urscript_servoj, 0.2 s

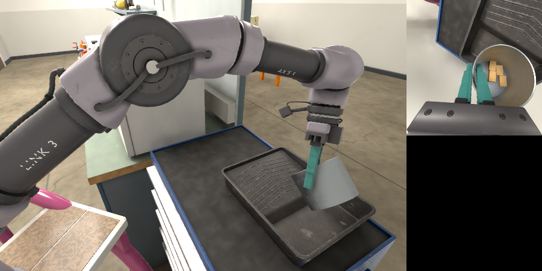R joints -44 51 -4 56 -49 109 30, 766 313 177, -1 -40 -92, 37 85 -37, 8. Camera 660 -110 540, -28 80 -53, 95 31 -3
servoj([-0.7755, 0.8896, -0.0683, 0.9710, -0.8559, 1.9067, 0.5291])
rq_move(231)

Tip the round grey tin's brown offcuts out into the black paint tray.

servoj([-0.7860, 0.8867, -0.0764, 0.9795, -0.8660, 1.8964, 0.5466])
rq_move(254)
